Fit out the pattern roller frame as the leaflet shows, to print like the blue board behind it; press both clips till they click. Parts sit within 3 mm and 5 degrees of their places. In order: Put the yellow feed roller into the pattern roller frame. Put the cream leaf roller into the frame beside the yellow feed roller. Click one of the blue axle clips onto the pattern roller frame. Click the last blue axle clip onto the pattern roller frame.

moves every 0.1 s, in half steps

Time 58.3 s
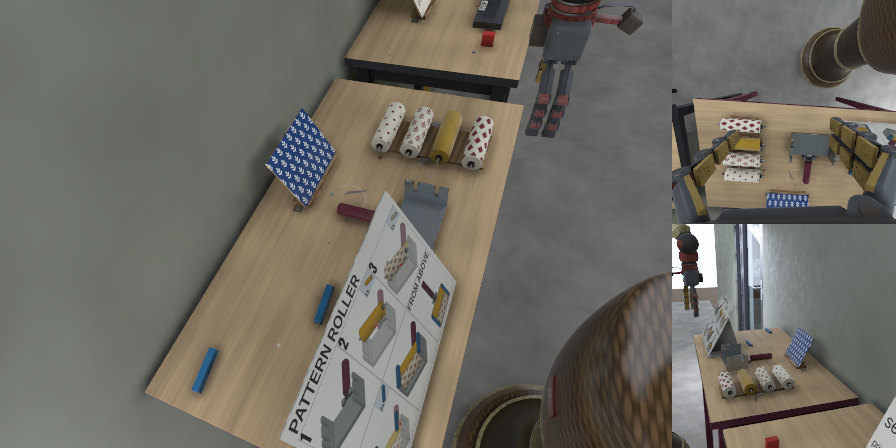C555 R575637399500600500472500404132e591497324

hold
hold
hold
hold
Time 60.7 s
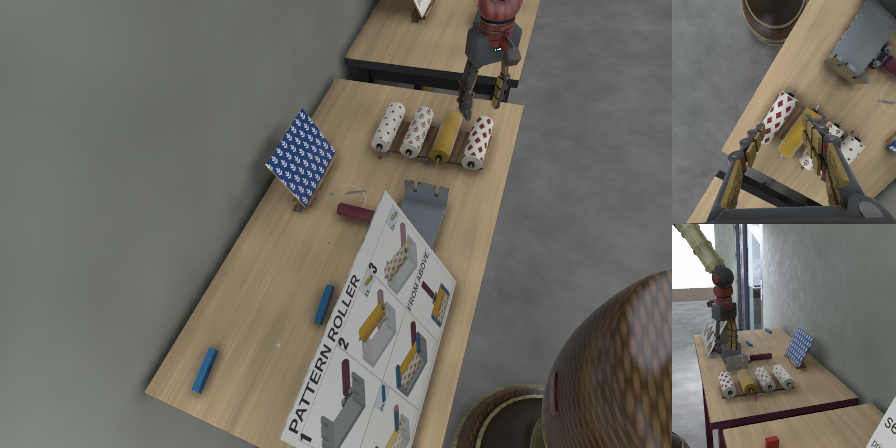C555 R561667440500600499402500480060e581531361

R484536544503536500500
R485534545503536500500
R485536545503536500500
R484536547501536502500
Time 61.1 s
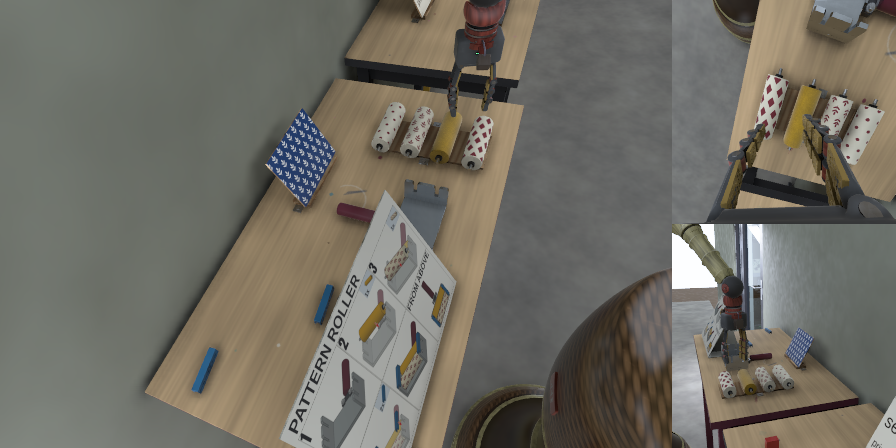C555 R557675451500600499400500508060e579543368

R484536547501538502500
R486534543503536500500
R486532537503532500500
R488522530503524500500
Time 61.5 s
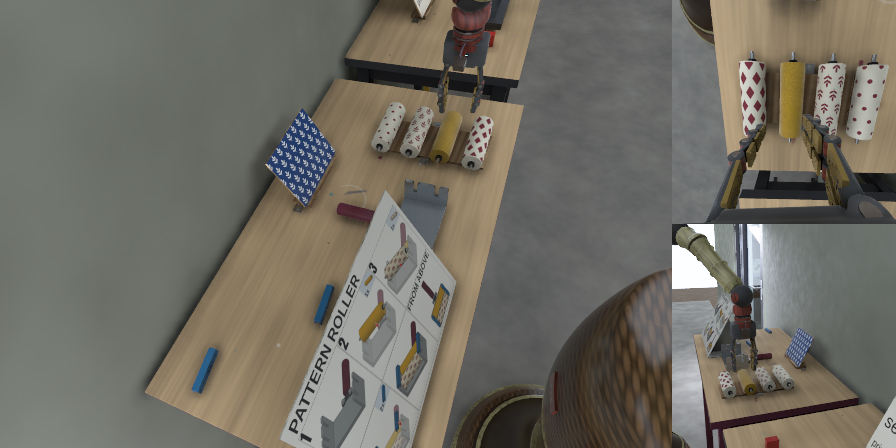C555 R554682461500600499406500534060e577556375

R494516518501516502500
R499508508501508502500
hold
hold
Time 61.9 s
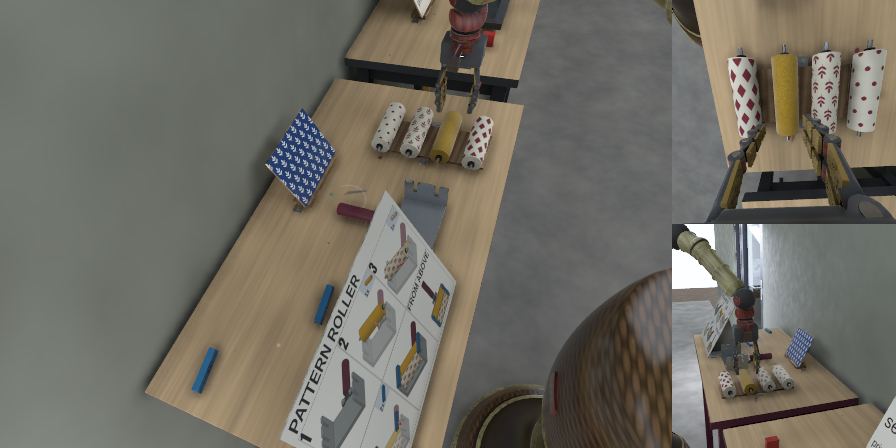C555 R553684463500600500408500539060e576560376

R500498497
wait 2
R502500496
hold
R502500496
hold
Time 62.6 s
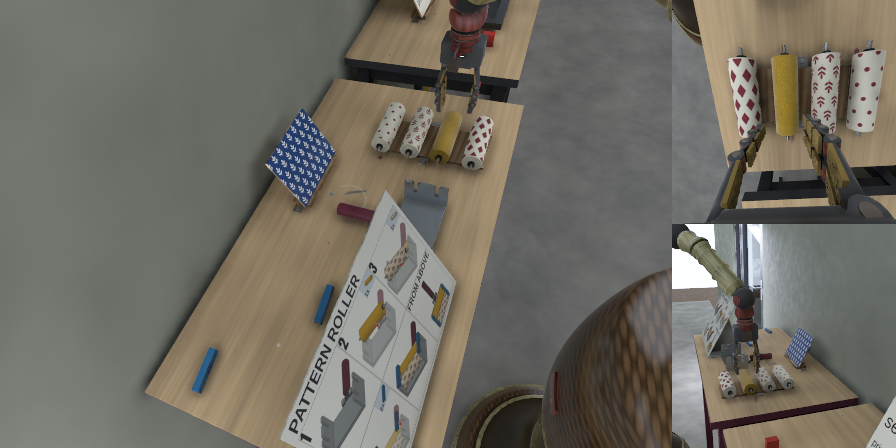C555 R553684463500600500408500539060e576560376

hold
R493520485
R484542474
R484558474
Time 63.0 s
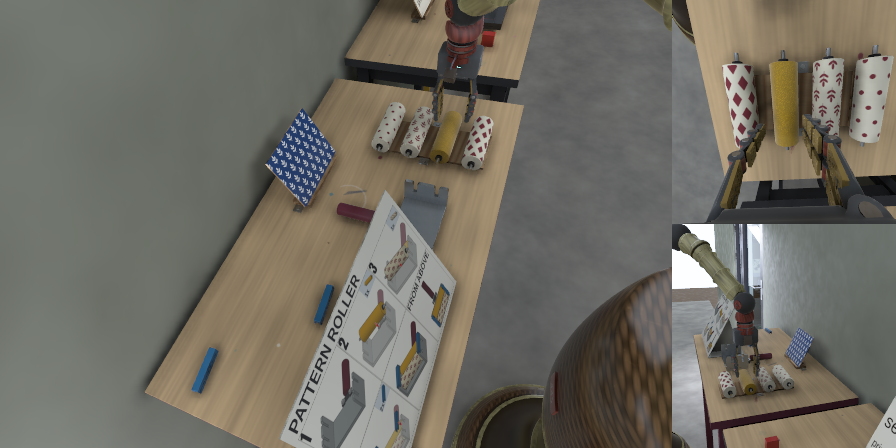C555 R551690459500600500408500539060e575561376

R490560485502498499500
R496556493
R501544494
R502522499
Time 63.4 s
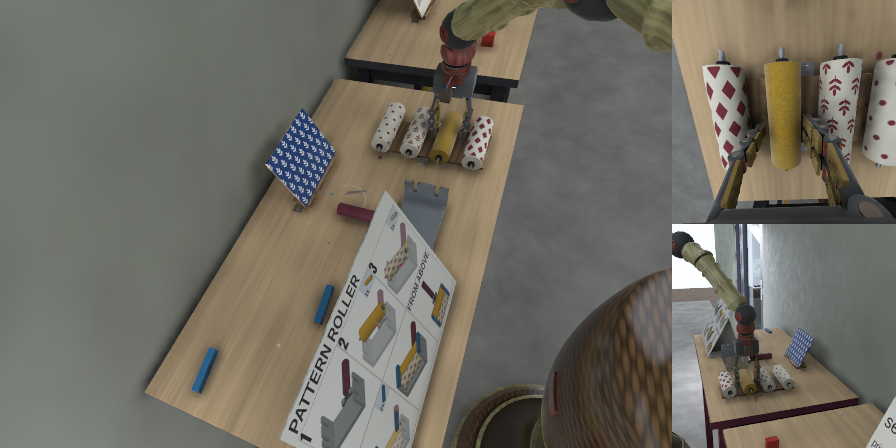C555 R550701458500600500408501538060e573569377

hold
hold
hold
R500500497500500500479
hold
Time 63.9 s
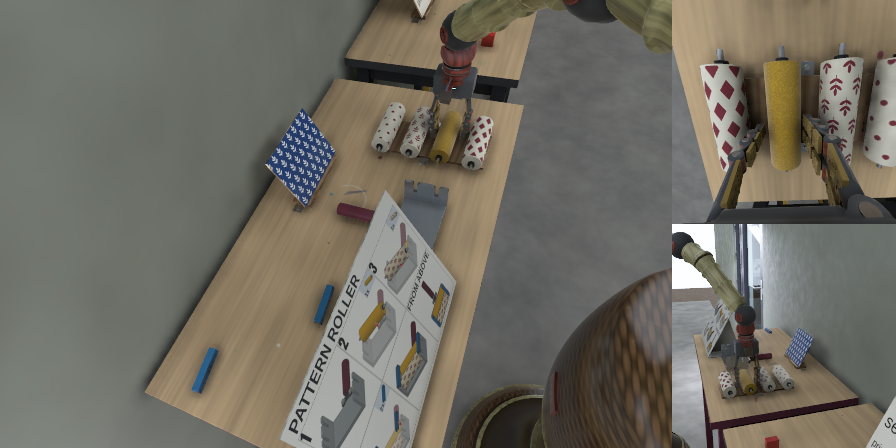C555 R550701458500600500408500538060e573570377

hold
hold
hold
hold
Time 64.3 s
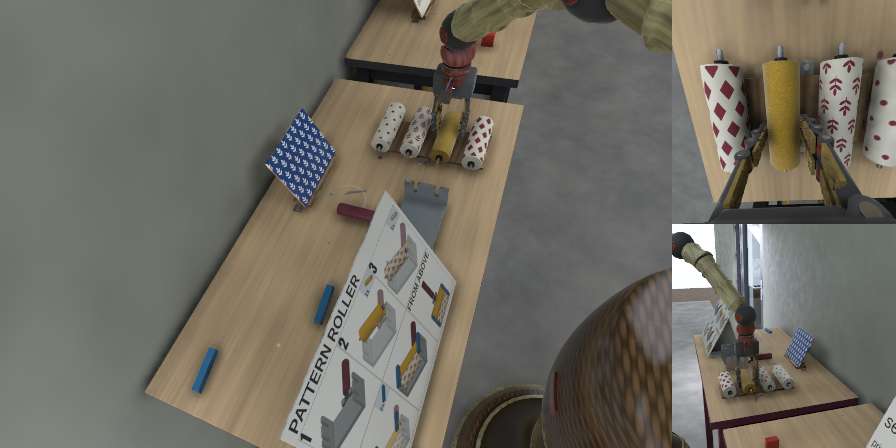C555 R550701458500600500408500538049e573570377

hold
hold
hold
hold
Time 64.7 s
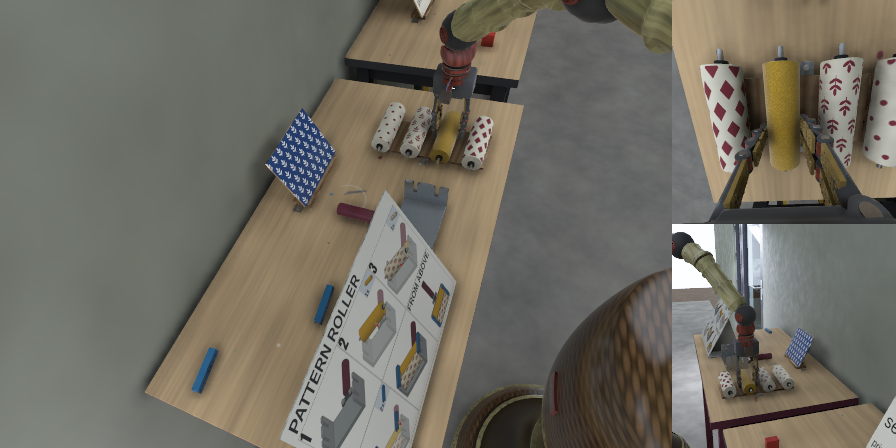C555 R550701458500600500408500538048e573570377

R503476497
R502448496
R499416496
R496406485
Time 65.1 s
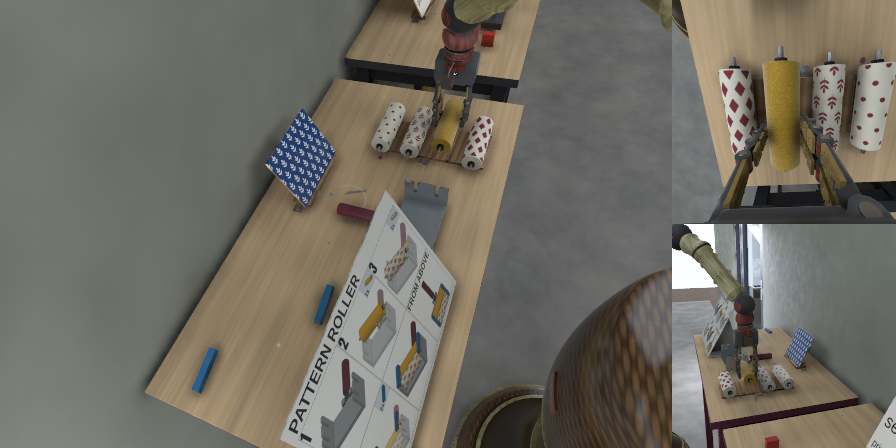C555 R550688458500600501408500538048e574561375

R482412463
R467434434
R456466415
R451494406
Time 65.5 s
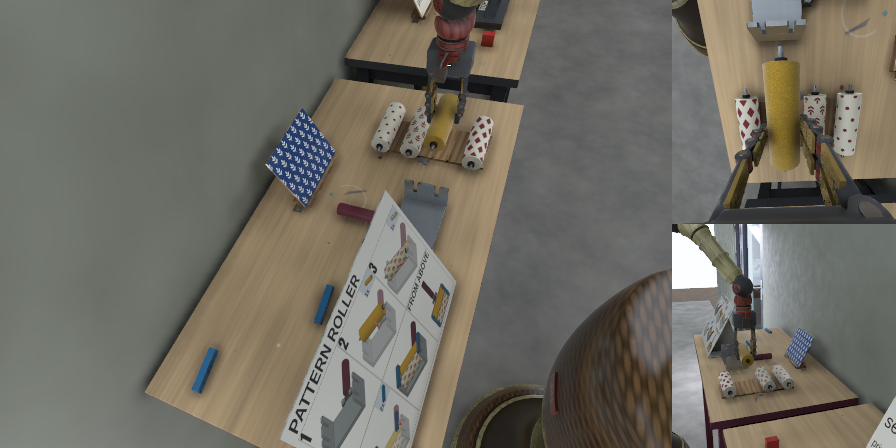C555 R542676443500600501408500538048e571544366

R452510400497502500500
R452510403
R452510403
R452510400
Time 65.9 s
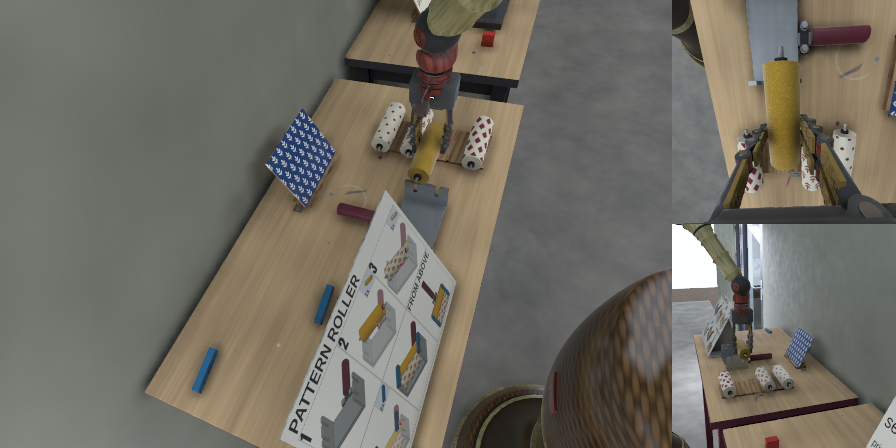C555 R531679422501600500408501539048e564536357

R452512400
R452512403
R453514407
R456514415
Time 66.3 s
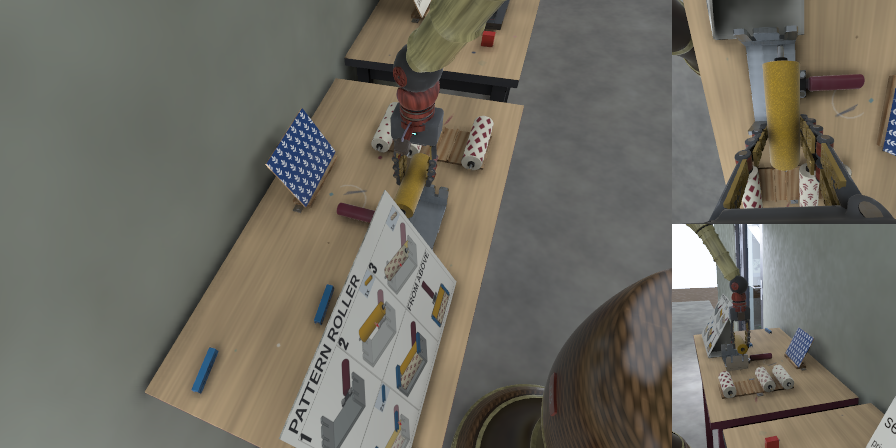C555 R521681404501600500408501539048e556531348

R468514433
R482510456
R491504479
hold
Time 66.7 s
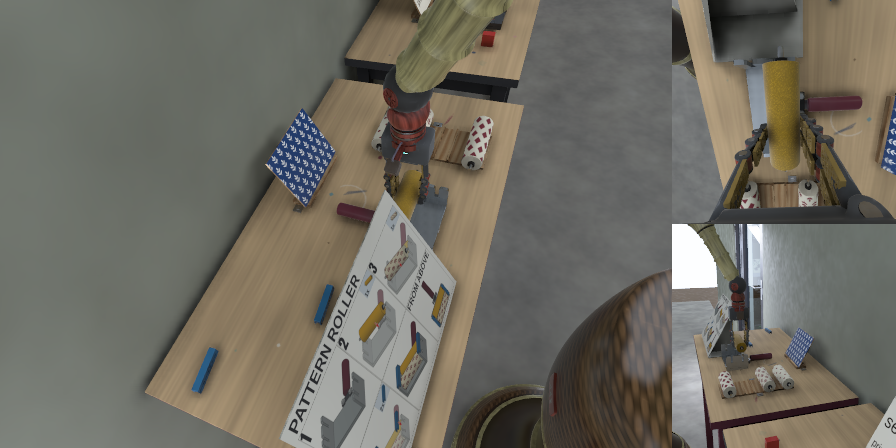C555 R516683393501600500408500539048e553530343

hold
hold
R503516497
R504532499
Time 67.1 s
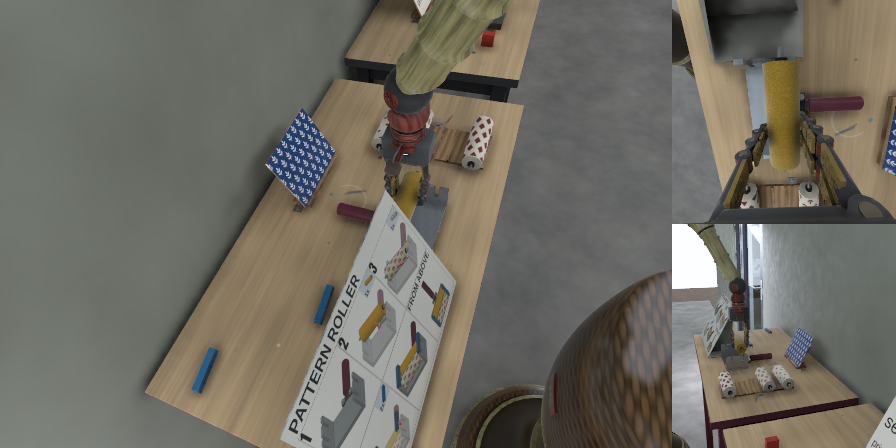C555 R516684393500600500408501539048e552531344

R504540499500498500500
R502536499
R500534497
R502534496
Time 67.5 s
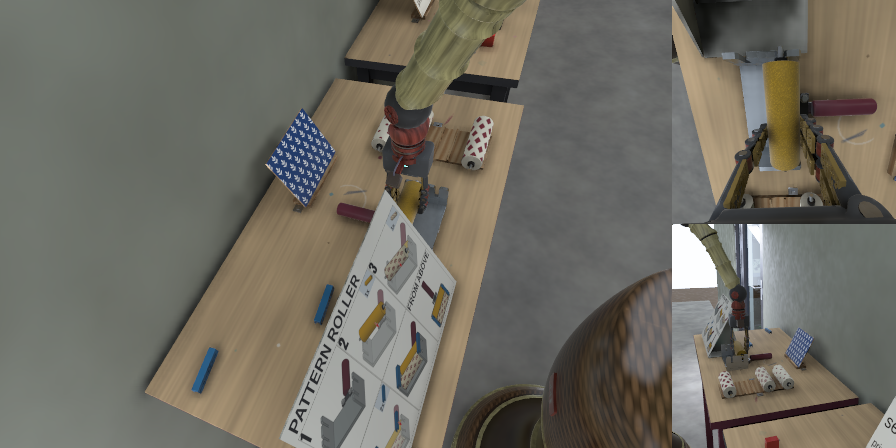C555 R516693394501600500407501538048e551537347

R502532496
R502528499
R502516499
hold
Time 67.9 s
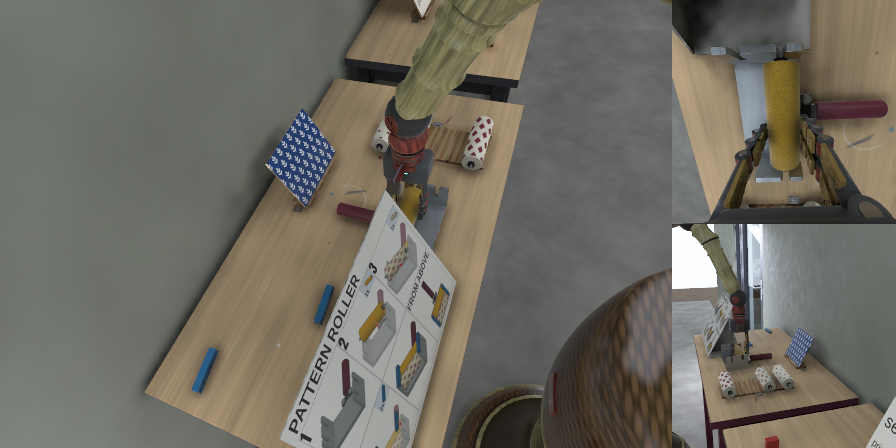C555 R516698394500600500408501538048e549541348

hold
R502500496500500500513
hold
hold
hold
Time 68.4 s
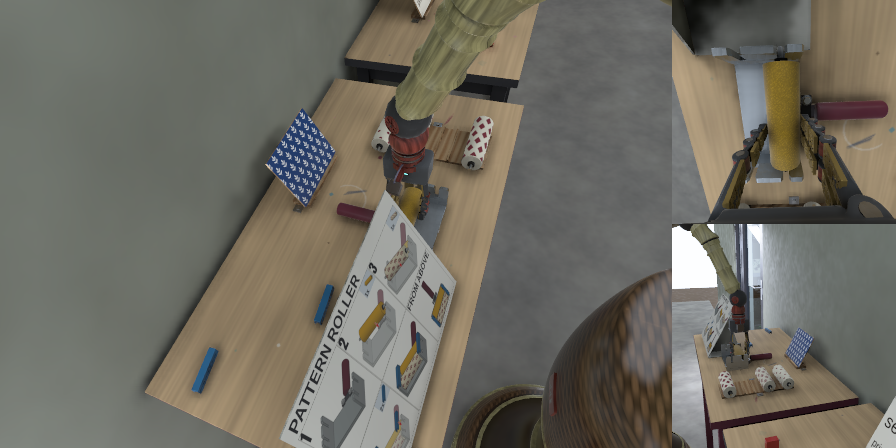C555 R516698393501600500408501538056e549541348

hold
hold
hold
hold
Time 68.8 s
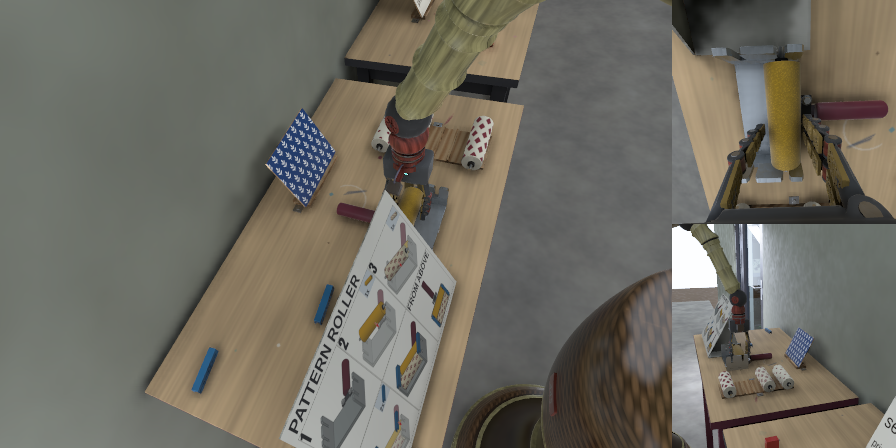C555 R516698393501600499408501538061e549541348

R502480499
R502456499
R501430504
R504420515
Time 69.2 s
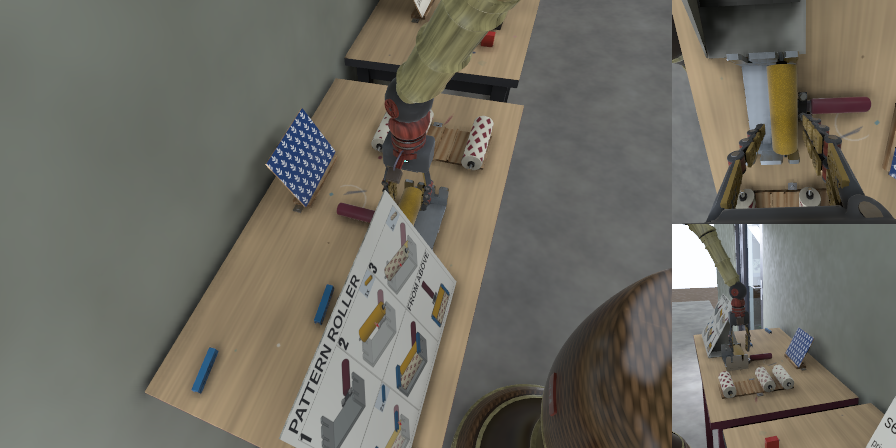C555 R516687395500600500408500538061e551535346

R511438545
R517466574
R521492592
R520502597
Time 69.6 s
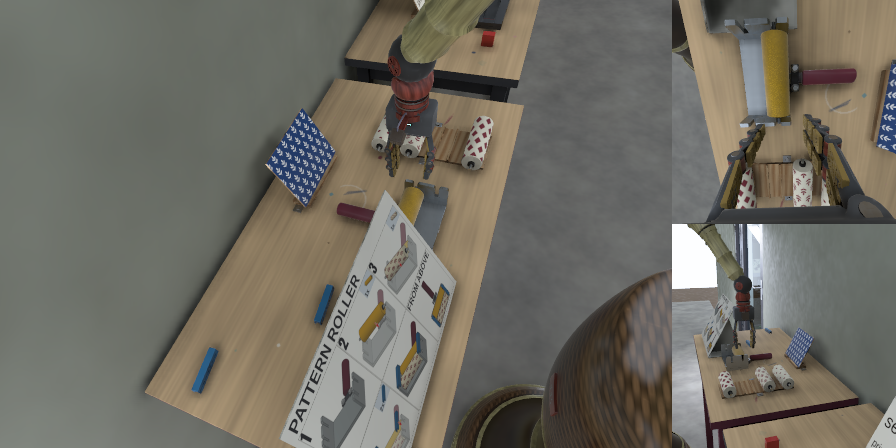C555 R519680411500600499408501538061e556533350

R522506596
R523504595
R523504595
R520506594
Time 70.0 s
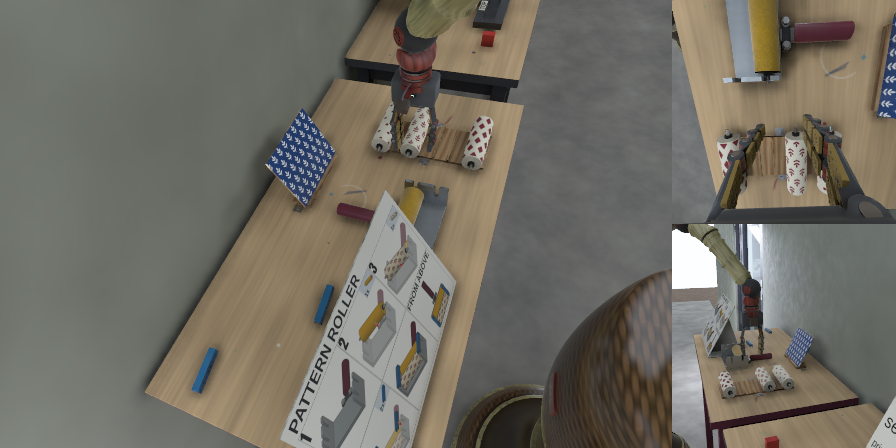C555 R523681430501600499408501538061e559543361

R520506594
R522506593504500502500
R520504587
R518504579
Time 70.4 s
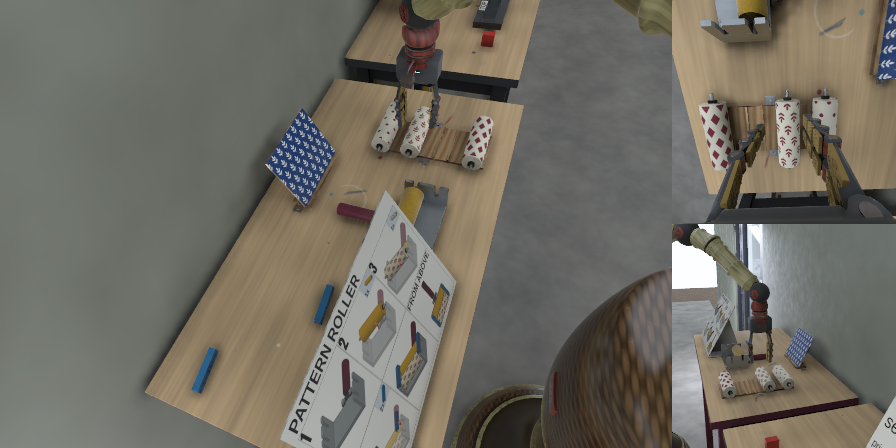C555 R528683453500600499407500538061e562557370

R514504561
R510502538
R505500516
hold
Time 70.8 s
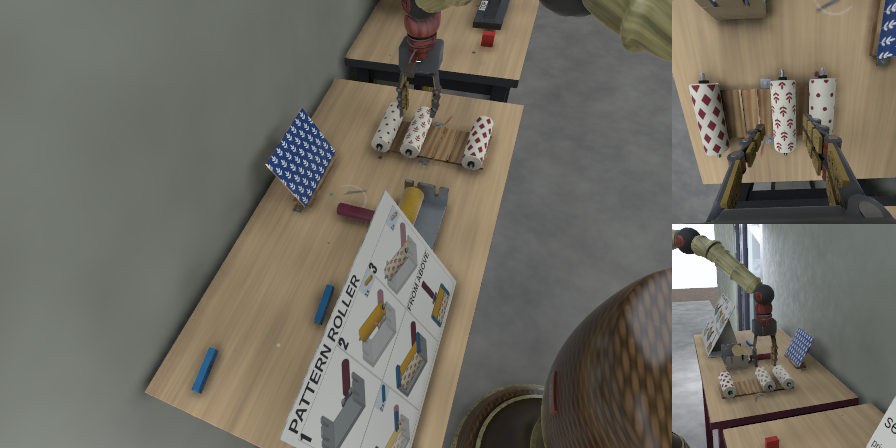C555 R530683461500600500407500538061e564565375

hold
R500524497
R502546496
R502564493
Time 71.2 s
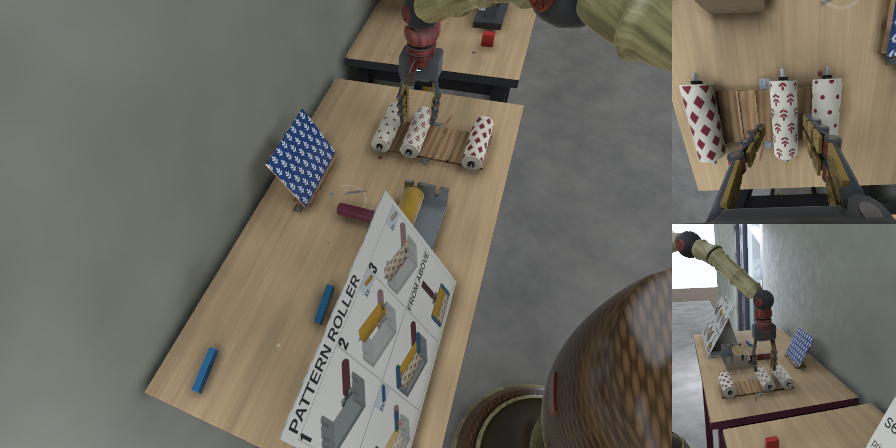C555 R530690461500600500408500538061e564569375

R500560497
R502552496
R500538497
R502520499
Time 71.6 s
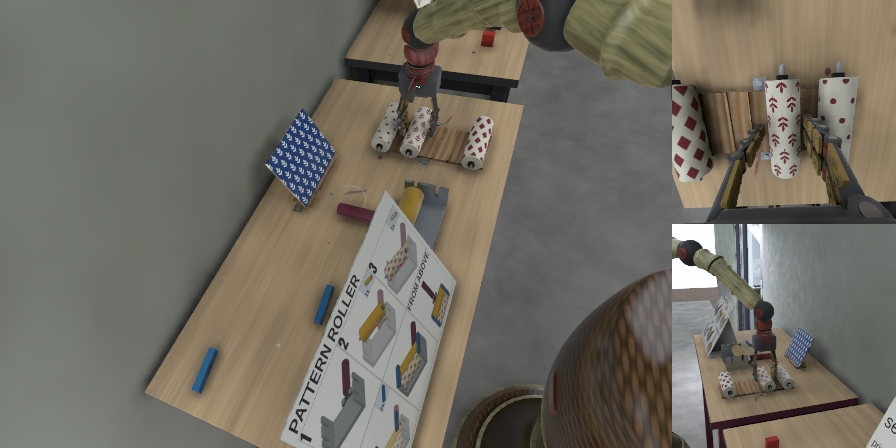C555 R530700461500600500408500538061e563577376

hold
hold
hold
R500500497500500500479
R500500497
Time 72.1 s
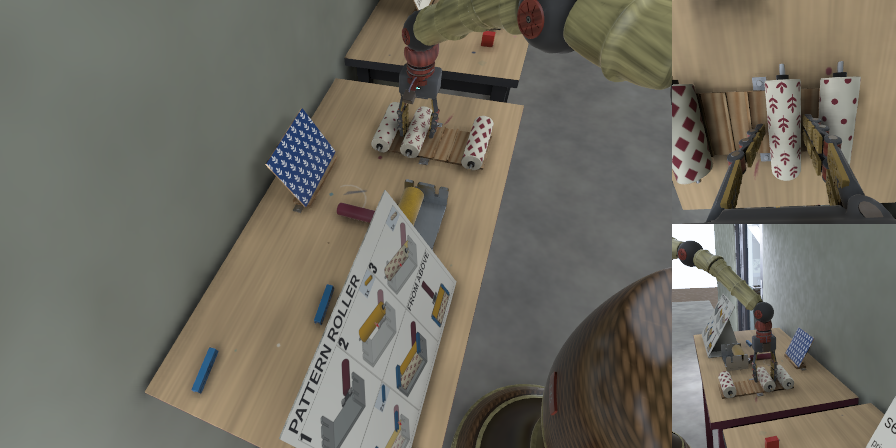C555 R530700461500600500408500538061e563578377

hold
R502500496
hold
hold
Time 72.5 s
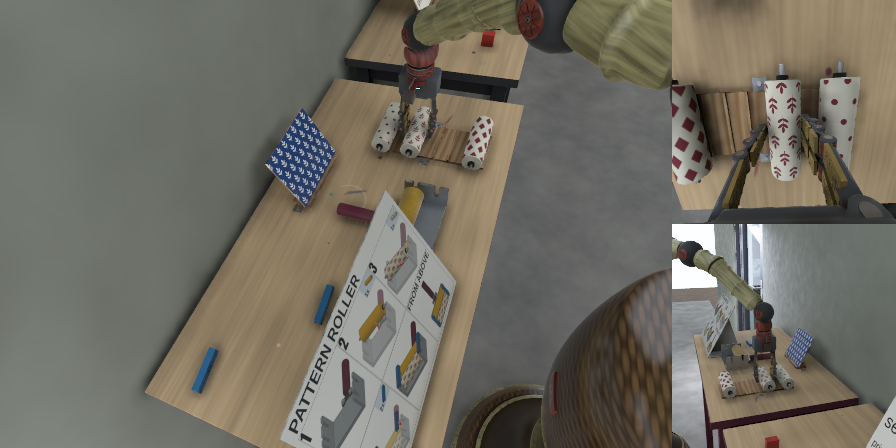C555 R529700461500600500408500538050e563578377

hold
hold
hold
hold
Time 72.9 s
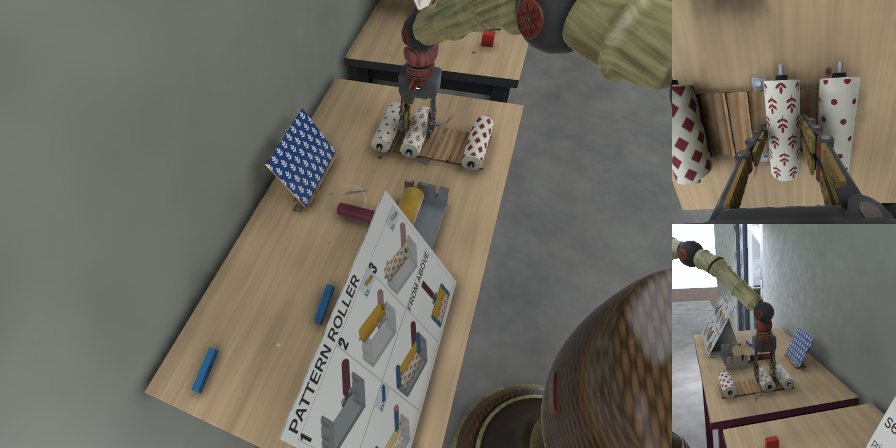C555 R529700461500600500408500538048e563578377

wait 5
R505500496
hold
hold
hold
R502476496
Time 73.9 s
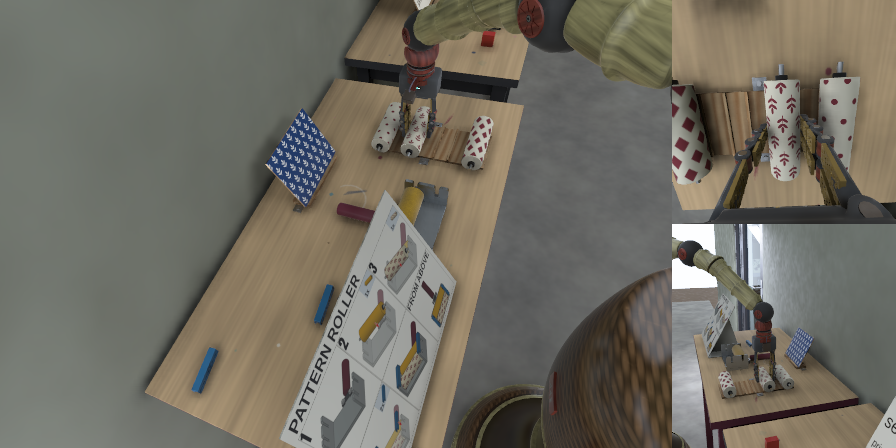C555 R530700461500600500408500538048e563578377

R502448496
R501414494
R500402484
R499412464502500506500
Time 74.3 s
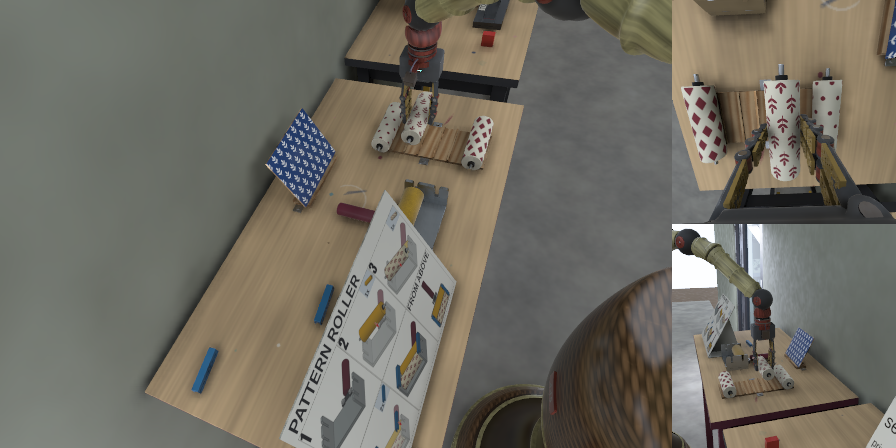C555 R530685459500600501408499538048e564564374

R499434442504500512500
R499464423508500522500
R499488413511500530500
R500504402511500532500
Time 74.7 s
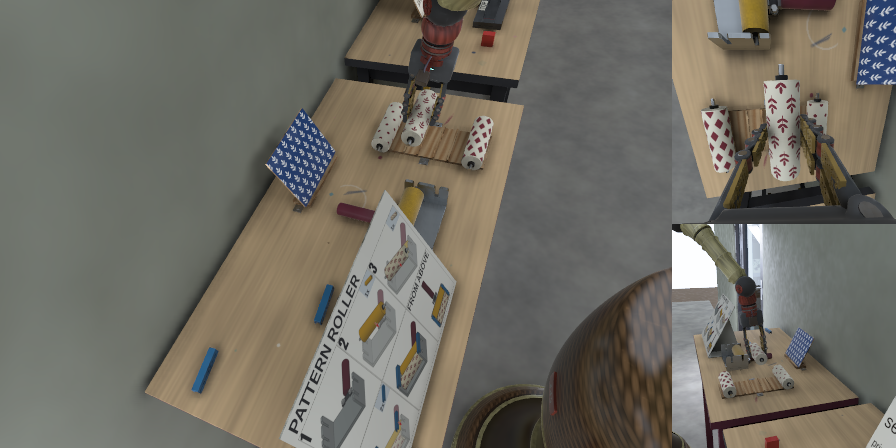C555 R529676447487599506408486537048e569541364

R499508395511500532500
R501510396511500530500
R500510402510500528500
R499510408509500526500
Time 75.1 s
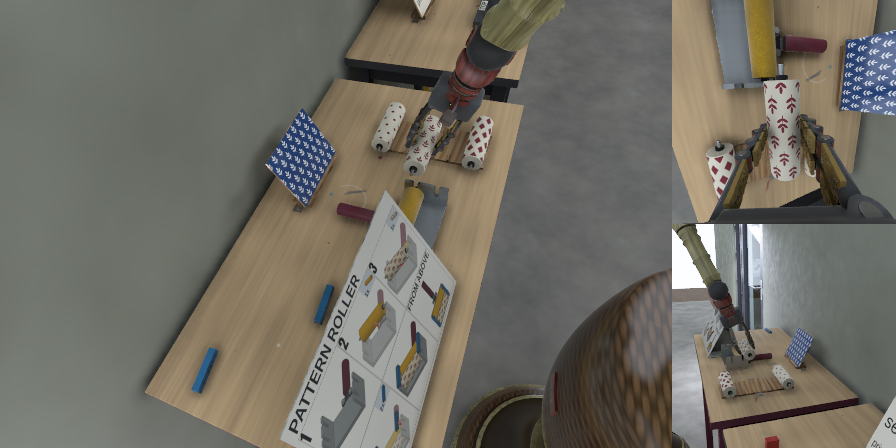C555 R529677425465593515414462535048e576533350

R499512408509500526500
R501512409510500528500
R500510412512498531500e532522435
R499508416512498531500
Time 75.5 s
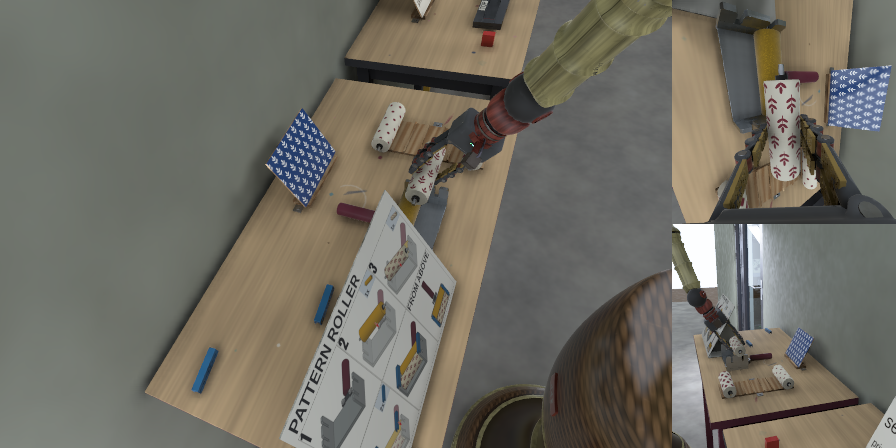C555 R529680403445580523426440531048e584537334

R499514413508500519500
R500514412
R502514426
R501510450
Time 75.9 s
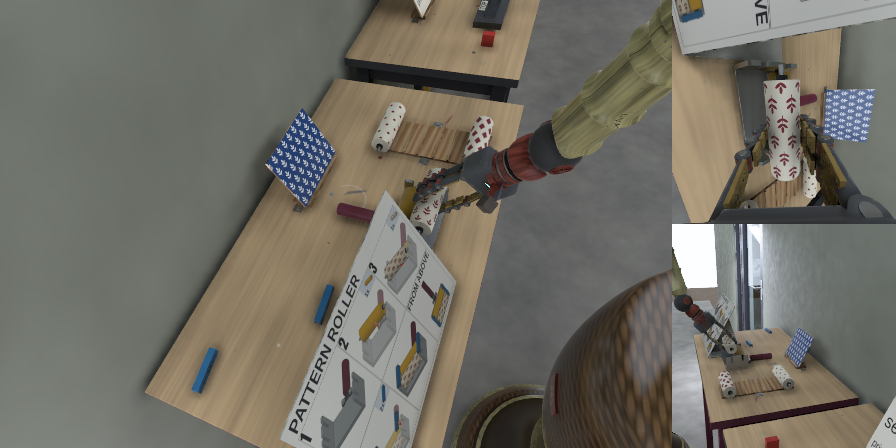C555 R529683385439574527431433528048e587539321

R501506476
hold
hold
hold
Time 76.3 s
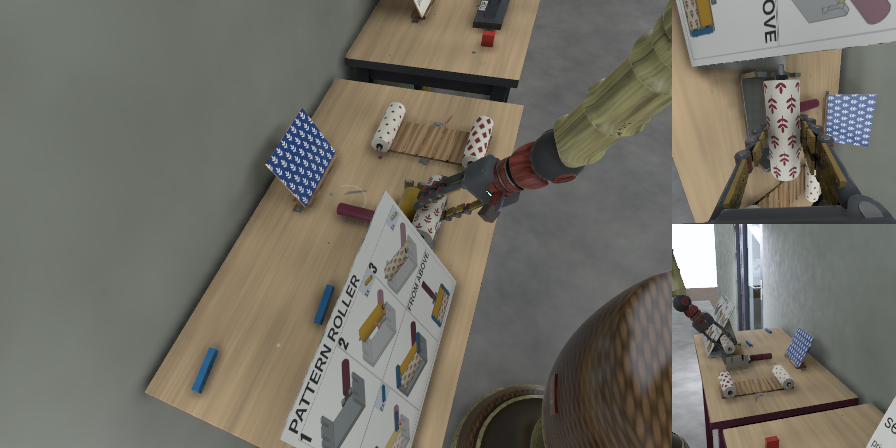C555 R529683382438574526431433529048e587539320

hold
R502502499
R497516500e493508513
R496532501e488516530
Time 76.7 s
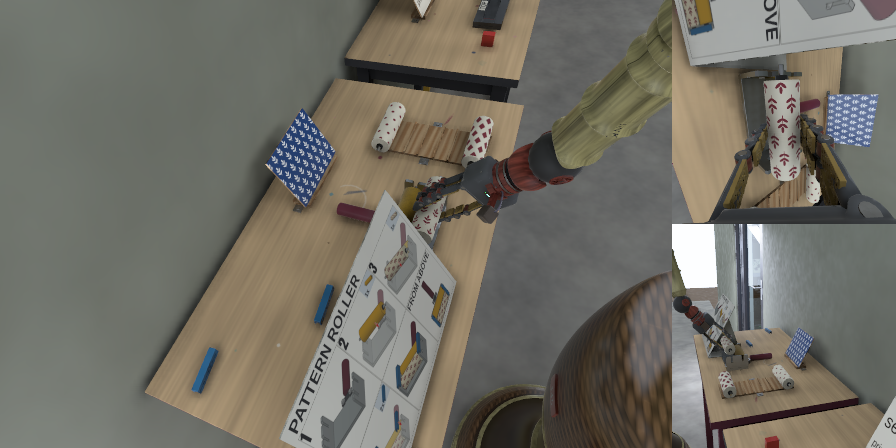C555 R528686383438575526431433529048e586540322

R498538501e488522533
R500536500e490520532
R503534497e490520532
R503534497e488518530
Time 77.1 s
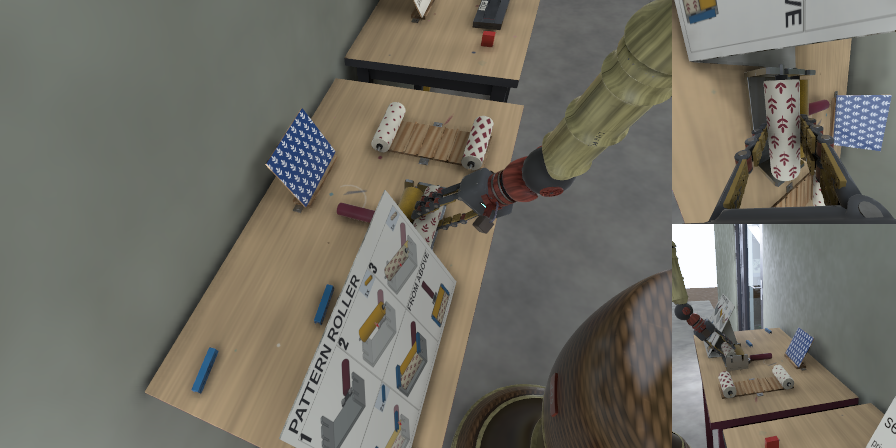C555 R528694383438574526431433528048e583545329

R502532499
R500528497500500500500
R502514496
R502504496
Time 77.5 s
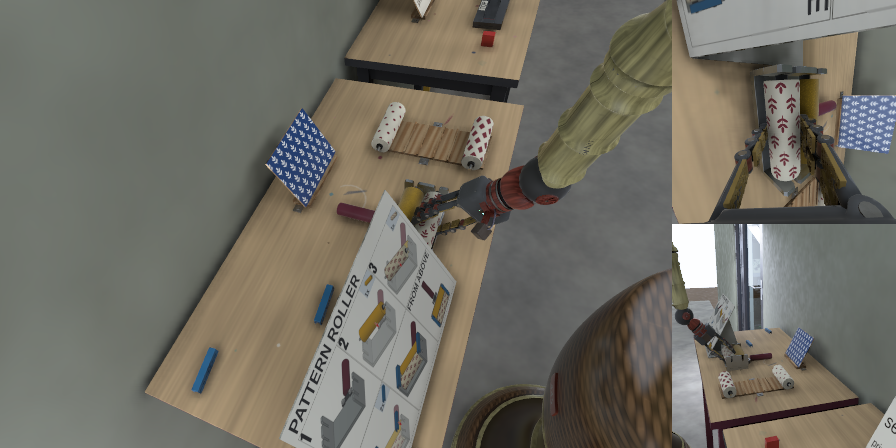C555 R528698383438574526431433528048e582550332

hold
hold
R502502499500500500510
R502502499500500500507
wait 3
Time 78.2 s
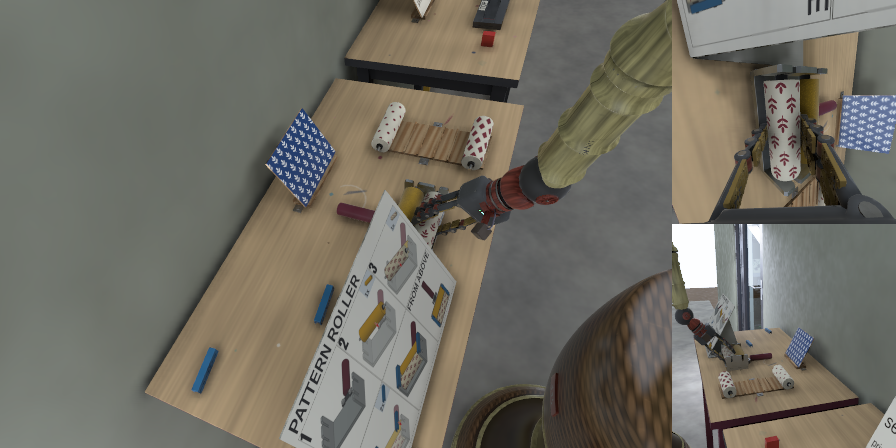C555 R528698383438574526431433528049e582550332

hold
hold
hold
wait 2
R516484492
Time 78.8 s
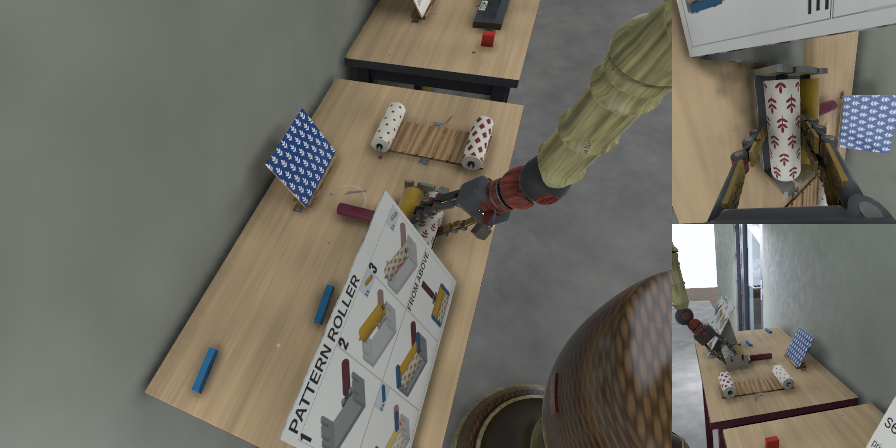C555 R528698383438574526431433528055e582550333

R531464485
R536442481
R530432480499500498480
R494428492496498493500
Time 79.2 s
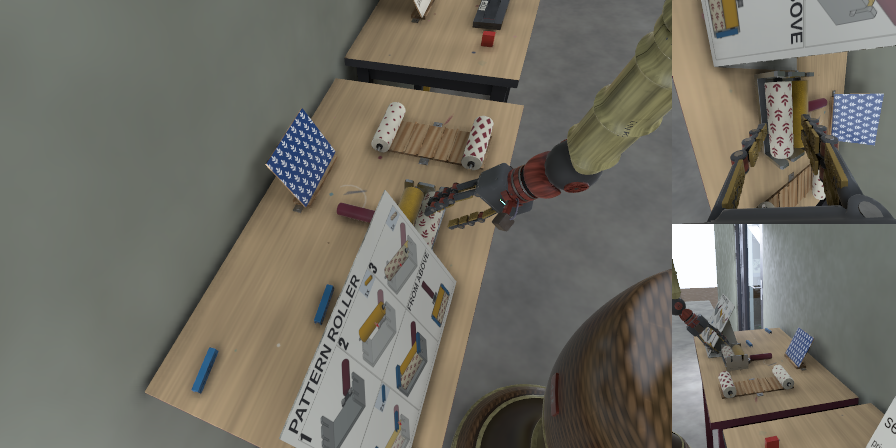C555 R535685380439575525431434529055e587538327

R453428502494498487500
R426430511493498482500
R419434512493498482500
R418438510493496482500
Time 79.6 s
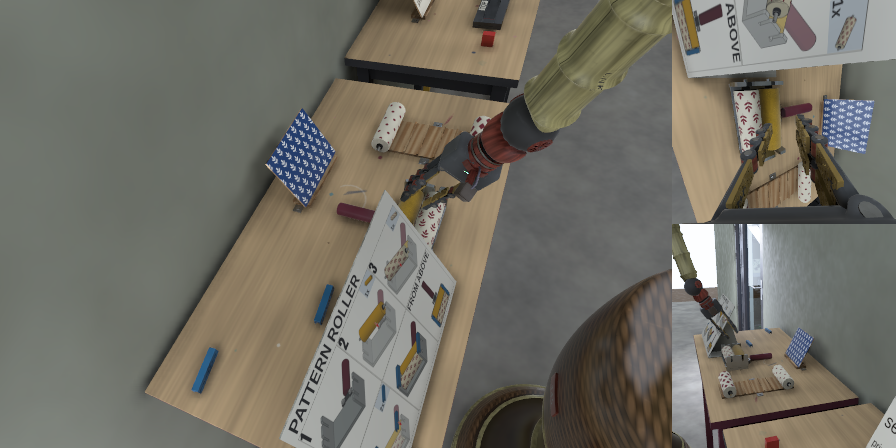C555 R519670382449584521422445531035e579523323

R419440509493496485500
R425448507493498485500
R427454503493498485500
R425460499494498487500
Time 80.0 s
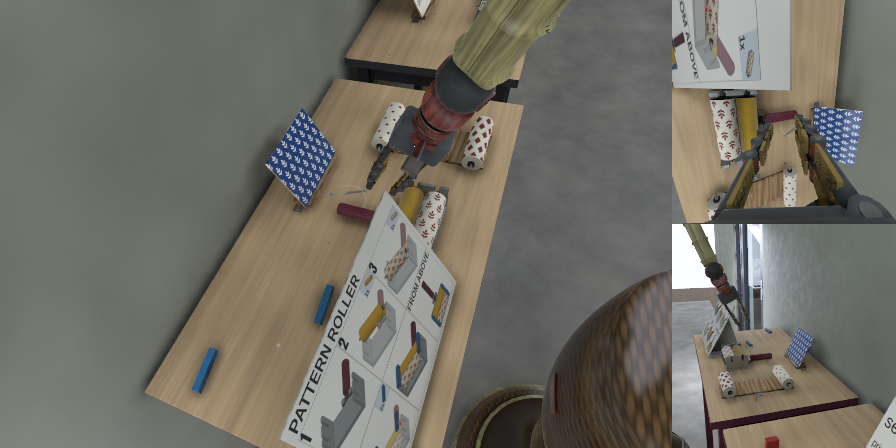C555 R502659383460590516416457532035e564509328

R424468495497498490500
R424476489497500490500
R422492474497500490500e443502490
R422518455496498488500
